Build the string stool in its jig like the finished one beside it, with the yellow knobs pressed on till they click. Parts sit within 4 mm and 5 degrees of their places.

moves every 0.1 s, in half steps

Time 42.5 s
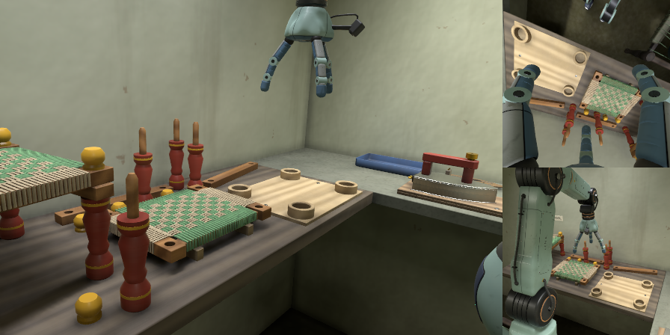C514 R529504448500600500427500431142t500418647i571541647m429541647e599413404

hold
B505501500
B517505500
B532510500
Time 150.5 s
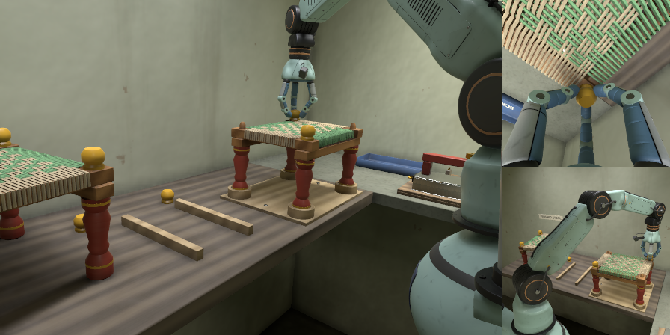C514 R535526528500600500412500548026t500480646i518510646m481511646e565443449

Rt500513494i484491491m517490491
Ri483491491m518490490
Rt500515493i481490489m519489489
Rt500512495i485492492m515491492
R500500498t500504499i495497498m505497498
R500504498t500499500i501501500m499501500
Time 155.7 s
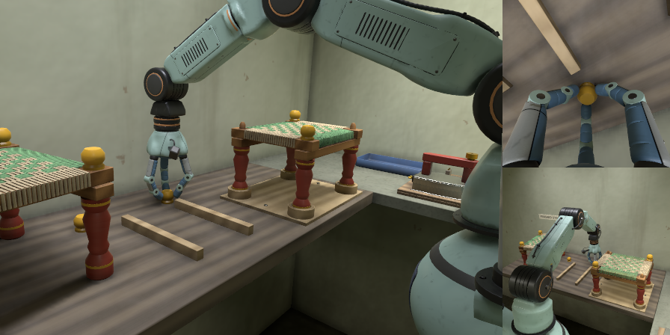C514 R456570469500600500401500515029t500479647i520512646m480511647e522466429

Ri501500500
Rt500503498i497498498m504498498
Rt500507497i492495496m508495496
R500500500t500509496i489494495m511493495
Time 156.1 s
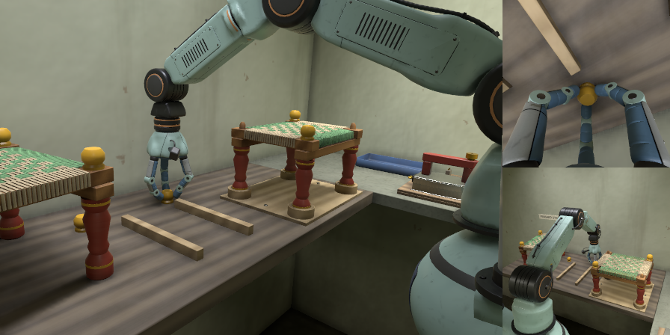C514 R456571469500600500401500515027t500480646i520511646m481511646e522467429

R500490500t500508497
R500476500
R500456500m509494496
R500438500
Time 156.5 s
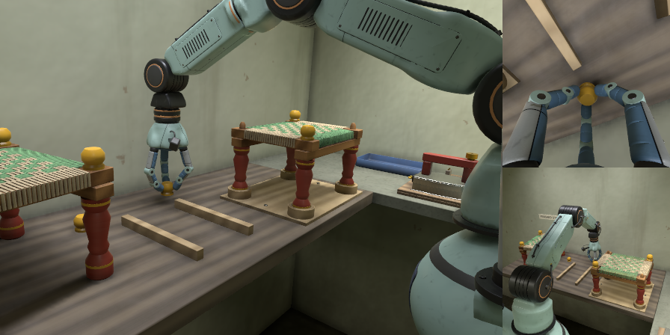C514 R456566469500600500401500515026t500481646i520511645m482511646e523464429

R506418501i490495496
R514406503
R529406507
R545410511
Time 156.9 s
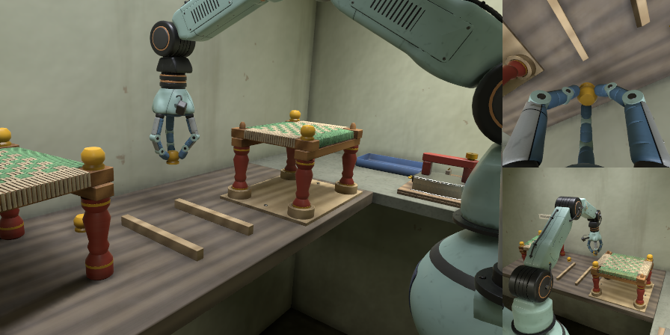C514 R459546470500600500401499515026t500481646i519511645m481511646e528453427

R559422514
R571430517
R577438518
R581442518
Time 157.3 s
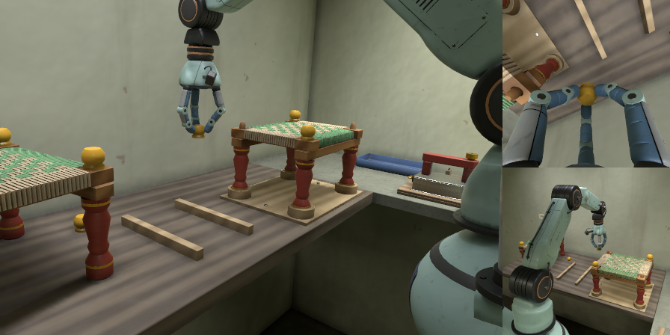C514 R475529474499600500401499515026t500481646i519511645m481511646e540439425

R582444521
R580446520
R573450518
R563456514
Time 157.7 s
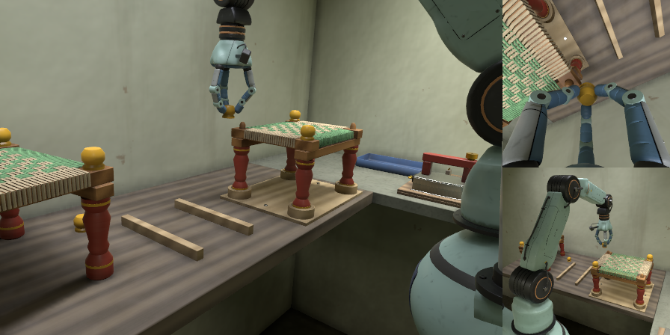C514 R492518478499600500401499515026t500481646i519511645m481511646e552429422

R547468511
R531478507
R520486504
R512492503
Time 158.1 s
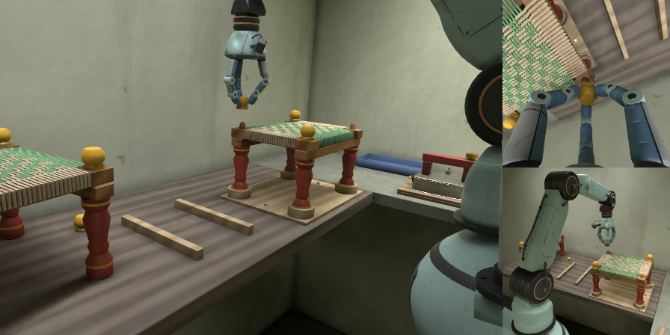C514 R498513480500600500401500515026t500481646i519511645m481511646e557425420

R506496503
R504498502
hold
hold
hold
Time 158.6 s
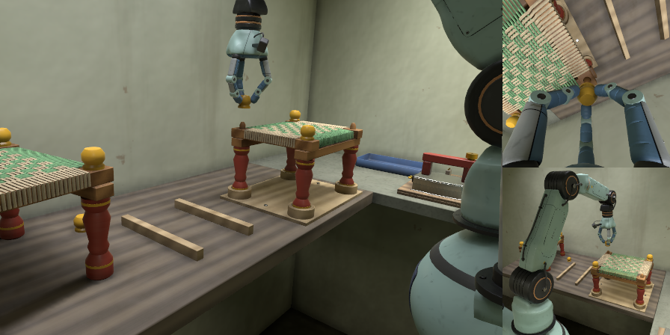C514 R499513480500600500401500515026t500481646i519511645m481511646e557425420

R500510502
R500520504
R499532506502500502500
R499538506
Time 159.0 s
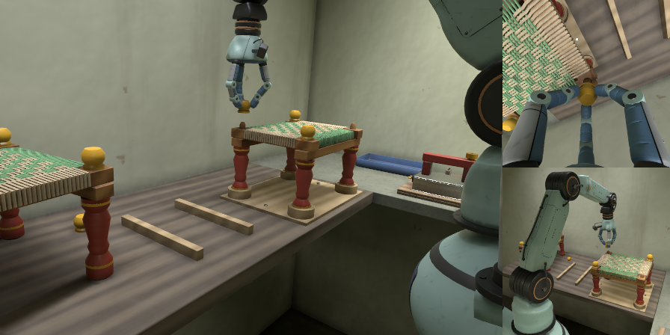C514 R499517481499600501401499515026t500481646i519511645m481511646e557426421

R500536502502500500500
R500530500
R500522500
R500514500
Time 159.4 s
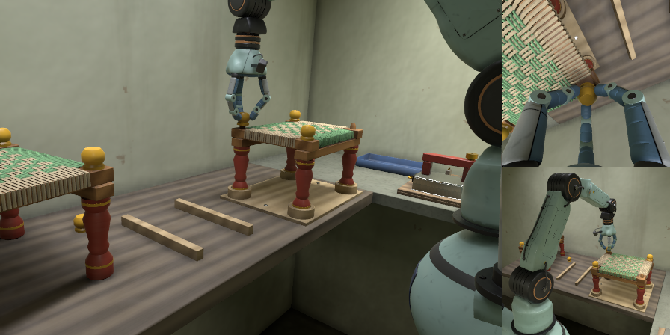C514 R499523481499600502401499515026t500481646i519511645m481511646e555427422

R500508500
R500506500
hold
hold
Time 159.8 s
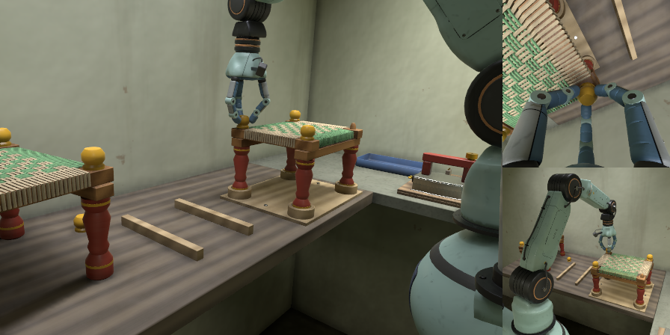C514 R499525481499600502401499515026t500481646i519511645m481511646e555427423

hold
Rt500504499i495497499m505497498
R500498500t500499500i499500500m501500500
Rt500498500i502501500m498501500
Rt500497500i503502500m497501500
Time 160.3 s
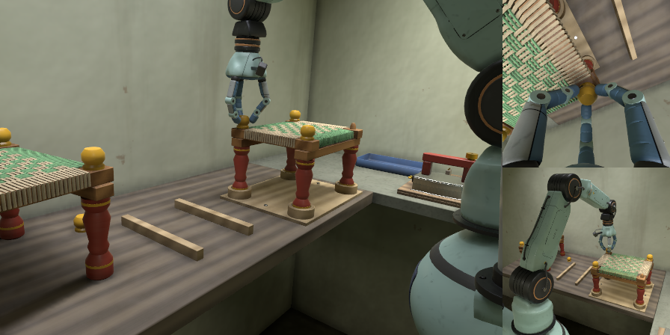C514 R499525481499600502401499515029t500479646i521512646m480512646e555427423

hold
Rt500497500i501501500
Rt500497500i499500500m499501500
Ri500499500
R500496502t500498500
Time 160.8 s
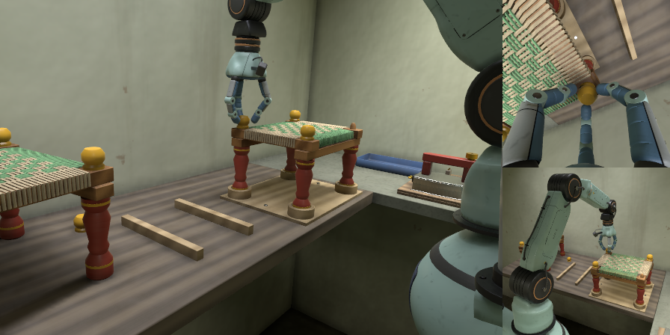C514 R499525481499600502401499515035t500475646i522513646m478513646e555427423

R500488502496500500500i501500500
R500484500496500498500t500505500i497498500m503498500
R500484500t500505500
R500488500m503498500
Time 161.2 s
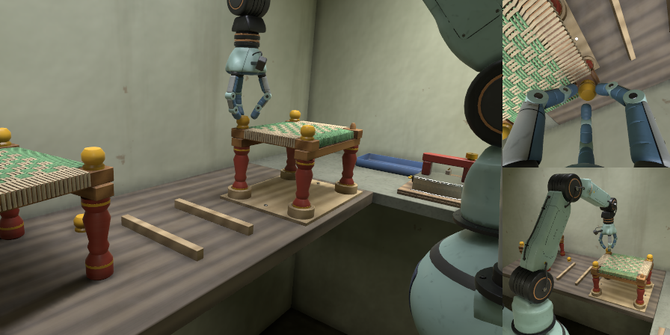C514 R499522481500600500401500515031t500478646i521512646m480512646e555427423

Rt500505500i497498500m504498500
R500502500i497498500
R498508500i497498500m504498500
R496510498t500499500i499500500m501500500
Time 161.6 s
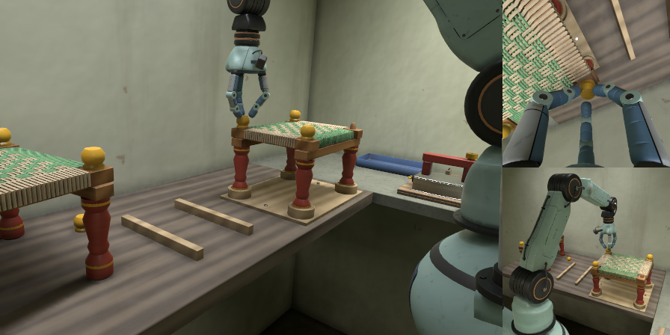C514 R499522481500600500401500515022t500482646i517510646m483510646e555427423

R494506495t500507497i491495496m509495496
R494506495t500501500i498499500m501499500
R496512498t500505498i495497498m506496497
R498520500
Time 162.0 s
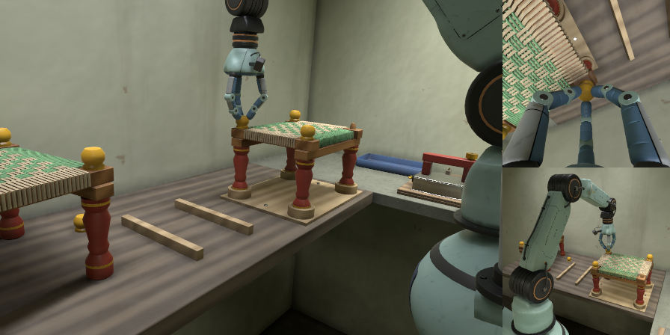C514 R498523481500600500401500515019t500483646i515508645m485509646e555428423

R498524500i496498498
R498524500m506497498
R500524500
R500516500t500502499i498499499m503498499
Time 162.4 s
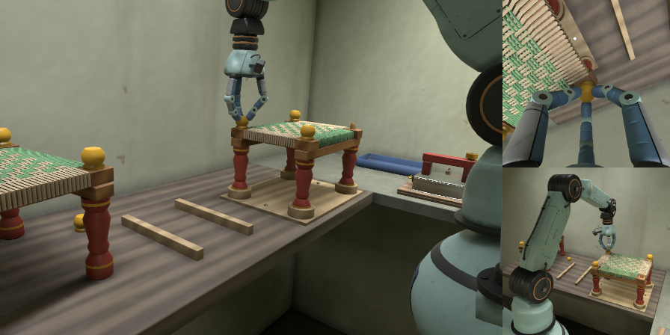C514 R498524481500600501401500515019t500484645i516509645m485509645e554428423

R502502500t500500501i500499500m500499500
R502498502t500497500i502501500m498501500
R504502502t500495500i504502500m496502500
R504510502t500492500i506503500m494503500
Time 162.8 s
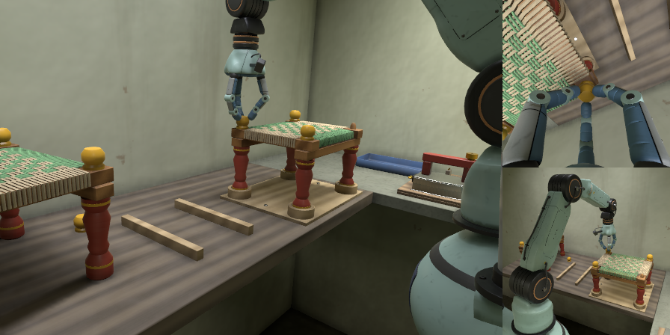C514 R499524481500600500401500515025t500480645i518510645m482510645e555428423

R502518502t500493501i505503501m493504501
R502516500i505503502
R502508500m498501501
Ri501501501
Rt500504500i496498500m504498500
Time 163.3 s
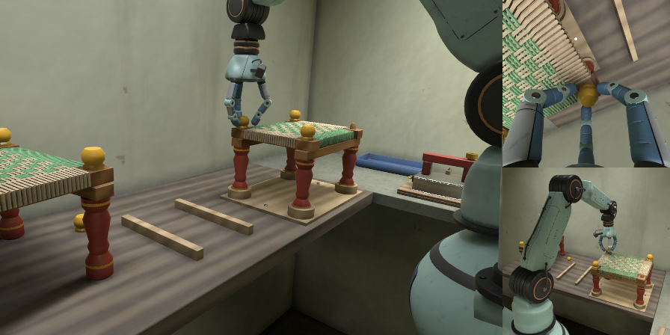C514 R499526481500600500401500515037t500474646i524513647m477513646e554428424

R498500500
Rt500504500i495498500m504498500
Rt500506498i490495496m509495496
Rt500515492i478487487m521488488
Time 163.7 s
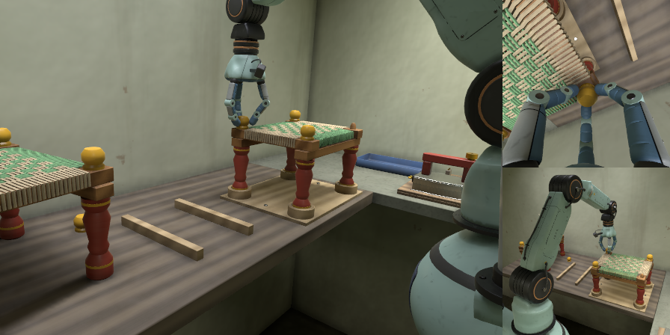C514 R499526481500600500401500515028t500479646i520511647m481511646e554428424

Rt500516492i477487486m522487487
Rt500514493i479488487m520489488
Rt500516492i476487485m523488486
Rt500514493i478488487m521489488
R500492500m520490488
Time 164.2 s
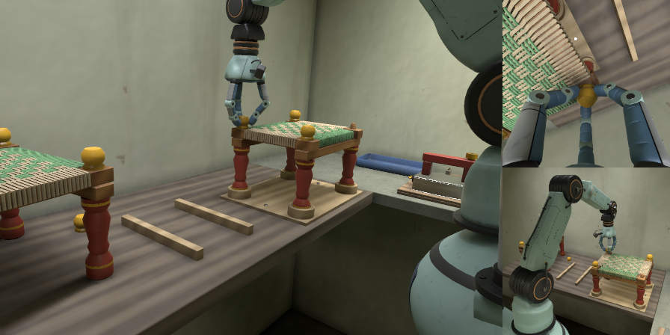C514 R499527481500600500401500515025t500480645i519510646m482510645e554428424

R500488500
hold
Rt500515492i477488486m522489487
Rt500518490i474486483m525487484
Rt500521488i471484480m528485481
Rt500517491i476487485m523488486
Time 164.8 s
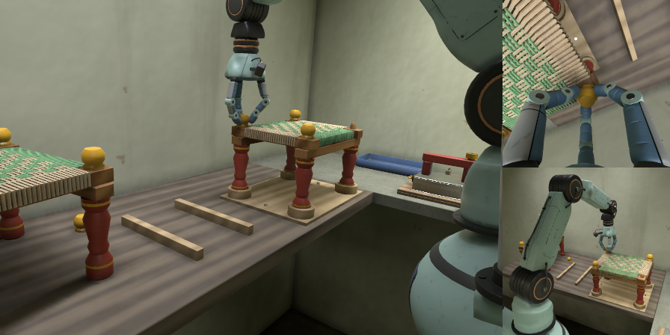C514 R499526481500600500401500515024t500481645i519510646m482510645e554428424

R500500500t500506497i491495496m508496496
R500502500t500498500i501500500m499501500
Rt500497500i503502500m497502500
R500492498t500495500i504502500m496502500
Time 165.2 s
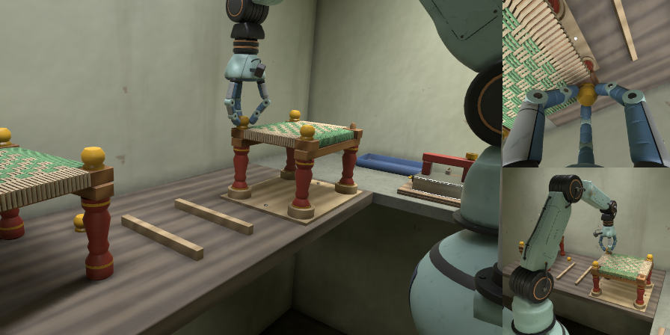C514 R499526481500600500401500515030t500478645i521511646m480511646e554428424

R500484498t500491501i506504500m493504501
R498478498
R491470493500498500500t500495501m496503501
R479466486500496500500t500498501
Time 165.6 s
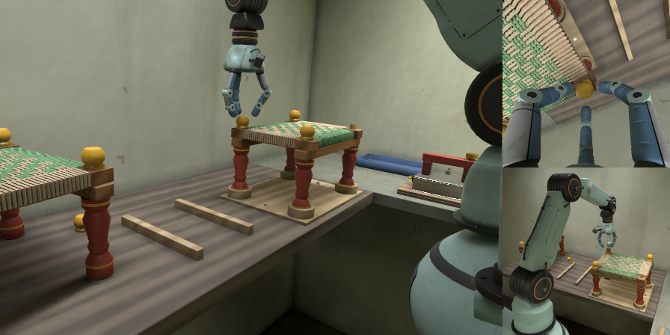C514 R497520480500600500401500514045t500470646i527515646m474515646e555427422

R463484472500494500500m499501500
R446506460500490500500
R431522451500486500500
R419534443500484500500
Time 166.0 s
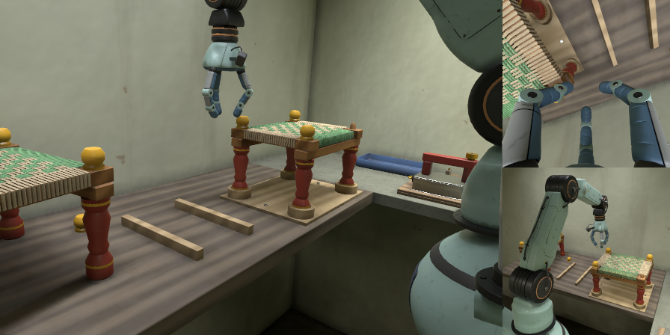C514 R485522471500600500400500505046t500469647i527515646m473515646e550429420

R416540441500484500500
R416540441500484502500
R418538441498484502500
R418538439498484502500
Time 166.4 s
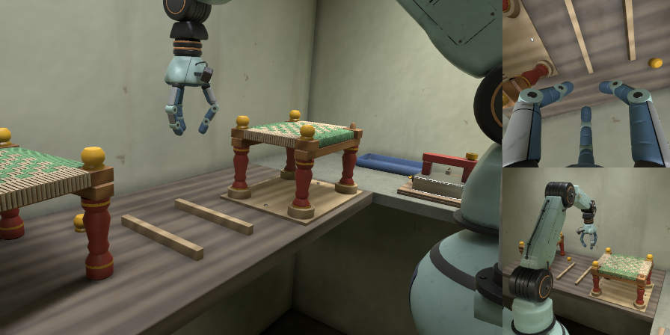C514 R467530457500600500400500493046t500469647i527515646m473515646e539436418

R418538441500484500500
R418538441500482500500
R418540441500482502500
R420538441500484502500
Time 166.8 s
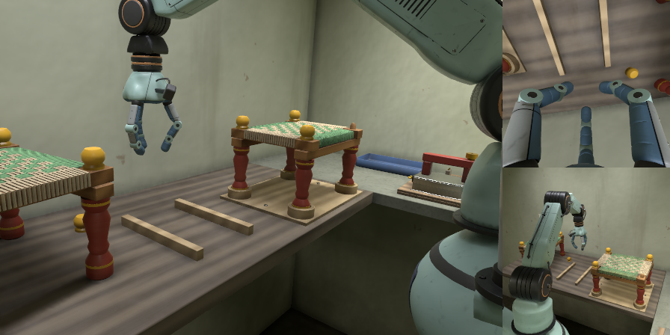C514 R449539444501600500402501480046t500469647i527515646m473515646e527446415

R418538439500484502500
R420538441500484502500
R421538446500486502500
R429534450500486500500
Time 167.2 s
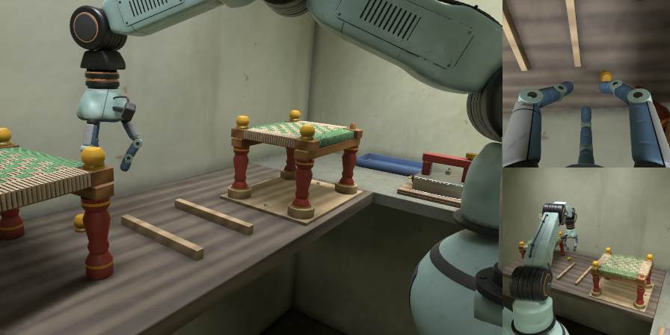C514 R432547432501600500405501469046t500469647i527515646m473515646e515461410

R446526460500488500500
R463518472500492502500
R476510483
R485506490500498502500
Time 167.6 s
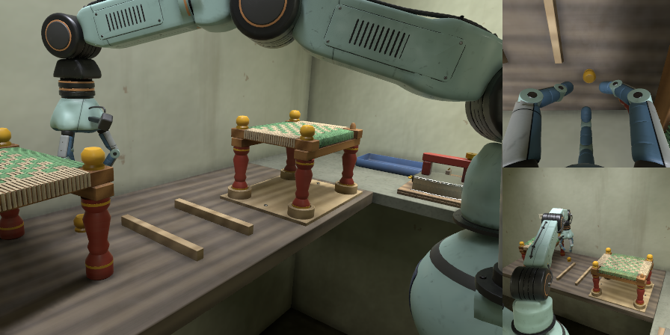C514 R425550426500600500407500464046t500469647i527515646m473515646e508474406

R493504493
R496502498
hold
R498500500
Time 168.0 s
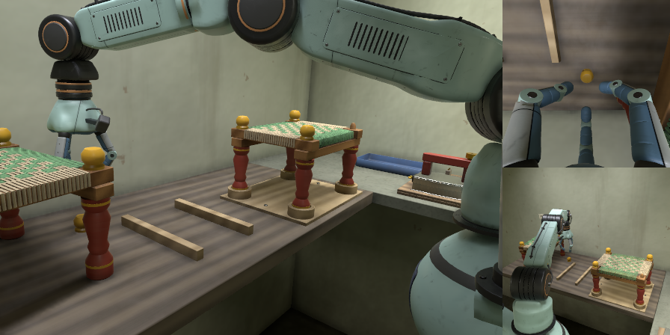C514 R423551425500600500407500464046t500469647i527515646m473515646e508476406

hold
hold
R500510500
R500520500
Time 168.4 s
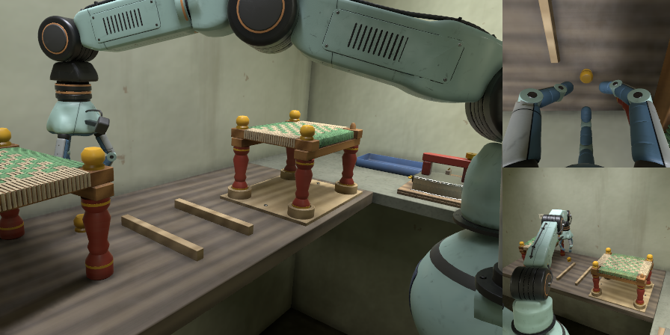C514 R423552425500600500407500464046t500469647i527515646m473515646e507476406

R502536500
R502548500
R500550500
R500544498
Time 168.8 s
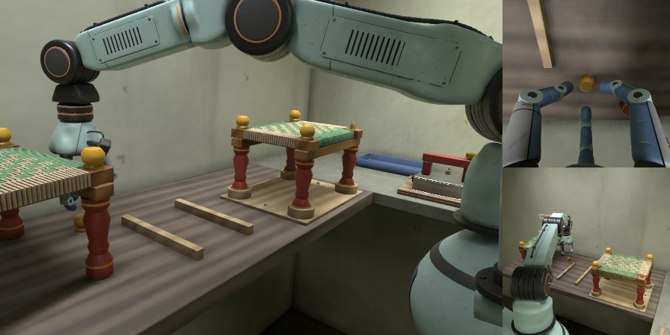C514 R424562425500600500407500464046t500469647i527515646m473515646e507479406

R500542498
R500538500t500506500i495498500m505497500
R500532500t500512500i490495500m510494500
R500524500i490495500
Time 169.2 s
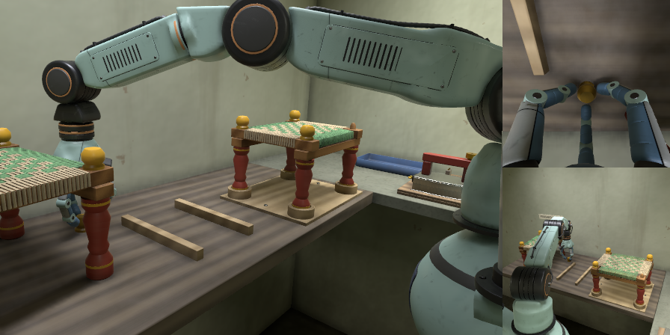C514 R424569425500600500407500464032t500477647i521513647m479512647e506483406

R498512500t500503499i496497499m505498499
Rt500505497i492495496m508496496
R500502500t500508496i489494495m511494495
Rm510494496
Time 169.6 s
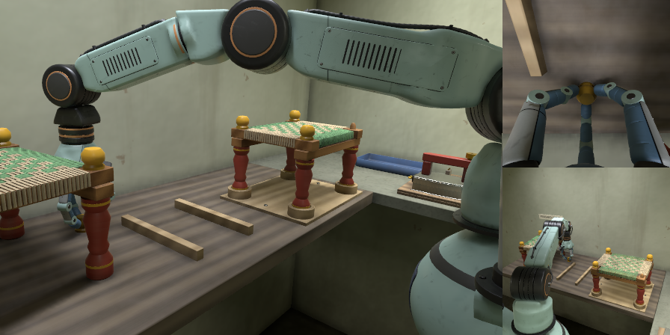C514 R424570425500600500407500464027t500479646i519511646m482510646e505484406

R500498500
R500490500
R500476500
R500450500
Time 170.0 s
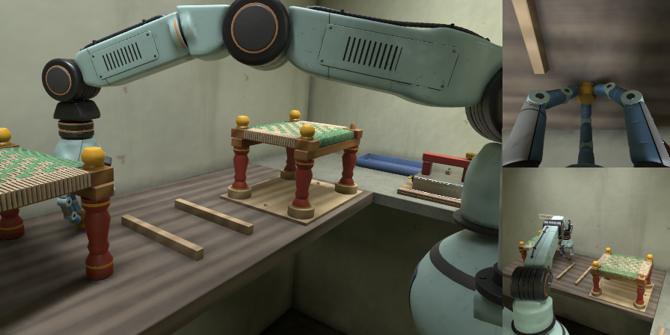C514 R424568425500600500407500464027t500479646i519511646m482510646e506483406

R502426500
R504410500
R508400503
R521396510
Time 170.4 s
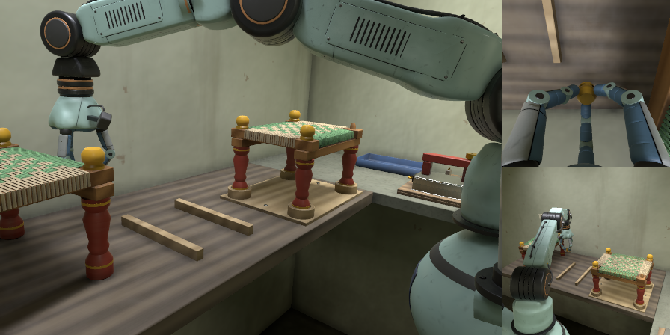C514 R424549425499600500407499464027t500479646i519511646m482510646e508473406

R542408518
R563430531
R580450540
R592468546
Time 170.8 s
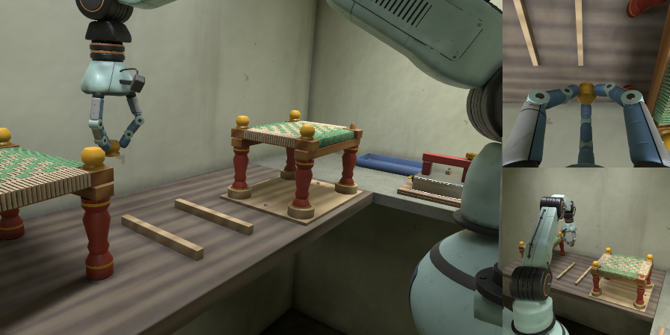C514 R439533433499600500407499464027t500479646i519511646m482510646e519453409

R596478546
R598482546
R596482546500498498500
R598482546
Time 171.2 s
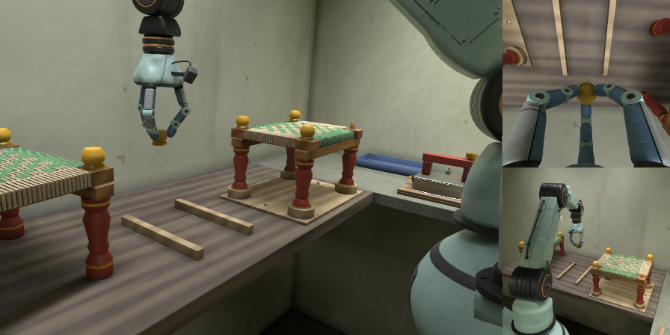C514 R460529443499600500407499463026t500479646i519511646m482510646e534437412

R598482546
R594482544
R594482546
R596482548m509494495
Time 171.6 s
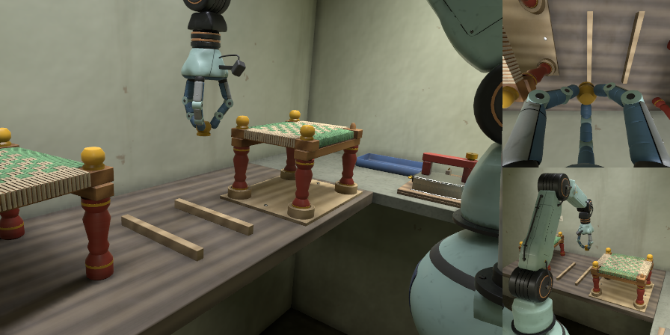C514 R478525452499600500407499463026t500479646i519511646m482510646e548427413

R594482546
R596482546
R596482546
R596482546
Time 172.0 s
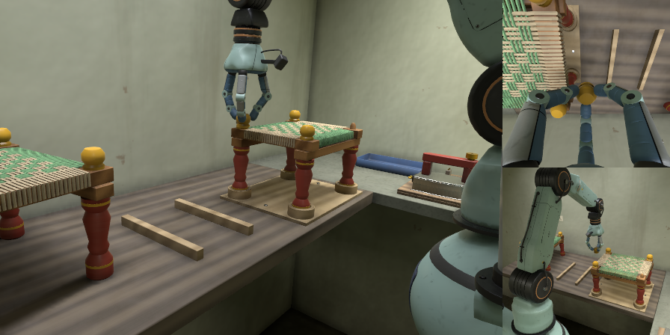C514 R502521464499600500407499463026t500479646i519511646m481510646e560420413

R594484546
R594484544
R594482546
R596482546
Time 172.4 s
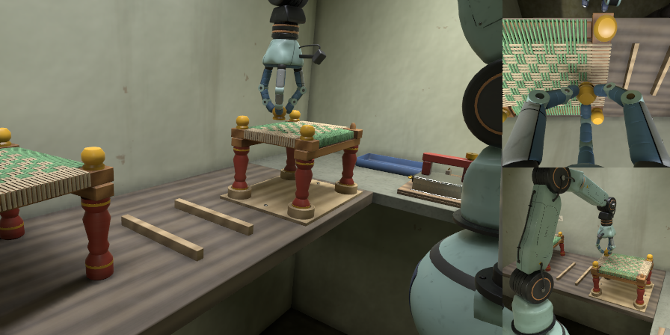C514 R522517474499600500407499463026t500479646i519511646m481510646e569417411

R596482546
R594482546
R594482546
R596482546
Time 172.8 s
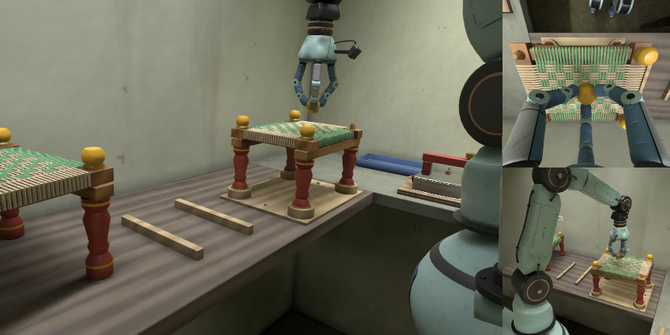C514 R543513485499600500407499463026t500479646i519511646m481510646e575415411

R596482546
R594482546500500498500
R592484544
R582488541
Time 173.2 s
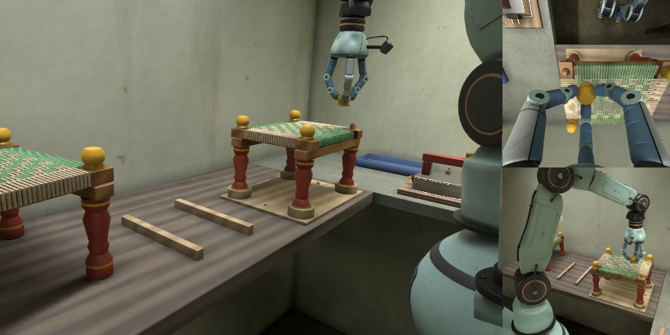C514 R563509495499600500407499463026t500479646i519511646m481510646e579415414

R567494533
R544504523
R523516510
R510518505
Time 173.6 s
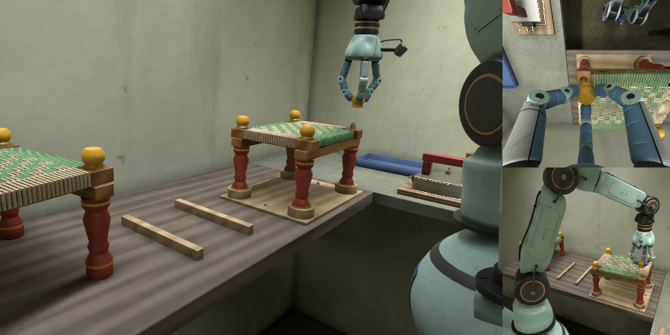C514 R572511499499600500407499463026t500479646i519511646m481510646e581416418

R504514502
R500510500
hold
R500502500
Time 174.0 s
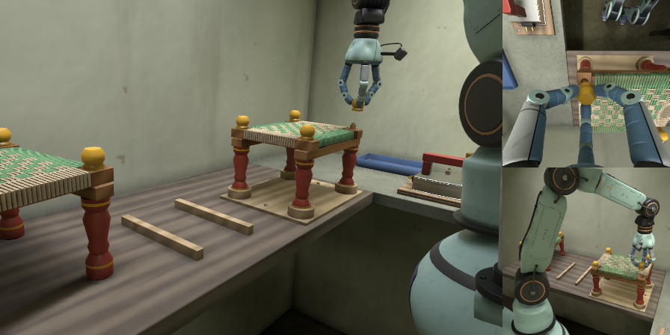C514 R572513499500600500407500463026t500479646i519511646m481510646e581417419

hold
R500500500
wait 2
R498510504
R497520508
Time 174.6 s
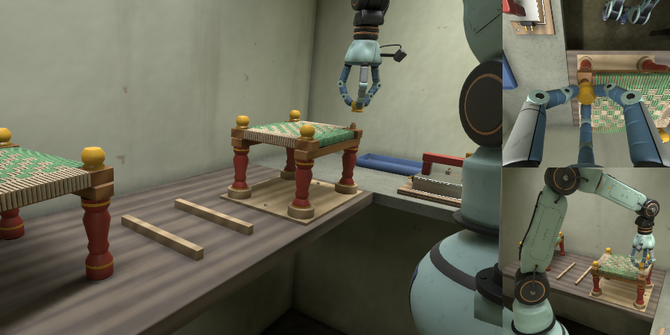C514 R571514499500600500407500463026t500479646i519511646m481510646e581417419

R497530510498500502500
R497536510
R497534508
R498530502
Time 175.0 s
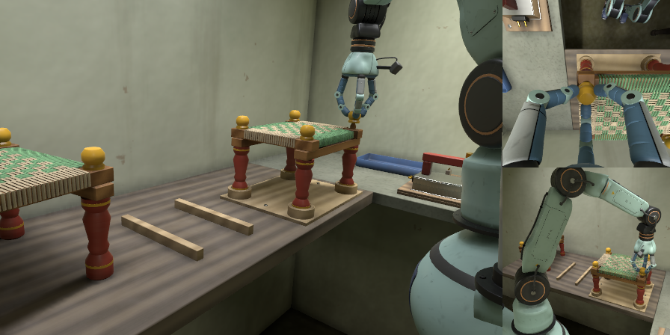C514 R571521501499600499407499463026t500479646i519511646m481510646e580419424

R500522500
R500516500
R500510500
R500506500t500507498i490494495m509493496
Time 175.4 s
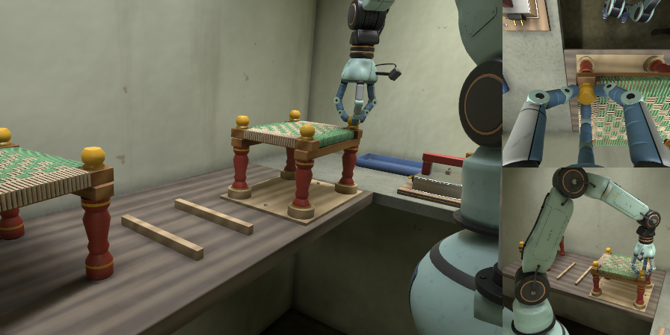C514 R571525501499600499407499463026t500479646i519511646m481510646e580420425

hold
hold
hold
Rt500504499i495497498m505497498
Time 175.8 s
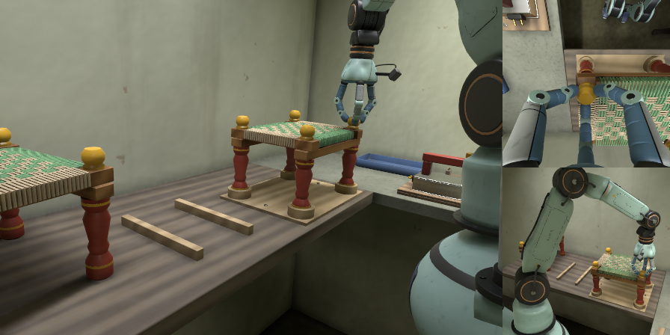C514 R571525501499600499407499463027t500479646i518510646m481509646e580420425

Rt500500499i500500501m501500500
R500498500t500498500i502501500m498501500
Rt500497500i503502500m497502500
hold
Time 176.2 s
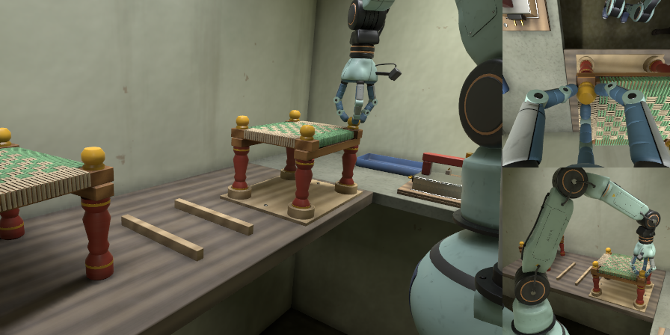C514 R571524501499600499407499463031t500476646i521511646m479511646e580420425

hold
Rt500498500m499501500
Rm499501500
R500498500i501501500m499501500
R500492500500500498500
R500486500502500498500t500505500i496498500m504499500
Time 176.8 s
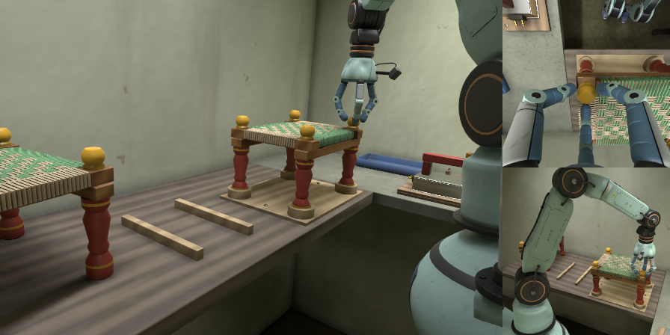C514 R571524501500600499407499463036t500474647i523513646m477512646e580420425

R500484500i497498500
R500488500t500505500i496498500
R500494500t500505500i496498500m504498500
R500502500t500504500
